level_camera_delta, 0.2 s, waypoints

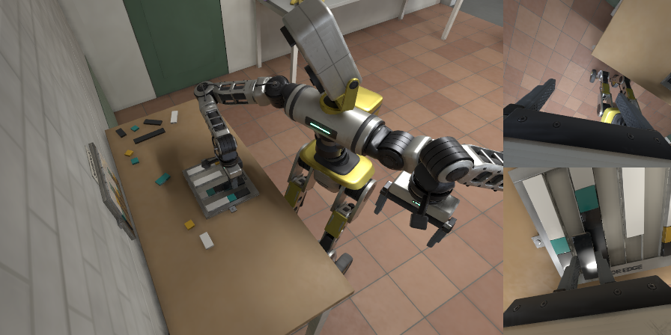R -123 926 734, 0 100 1, -45 0 90, 29. L 302 598 341, 0 100 0, -72 0 69, 110. Base. Camera 975, -4 75 66, 100 5 0

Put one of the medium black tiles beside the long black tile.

R505505491499497500490 L500500501
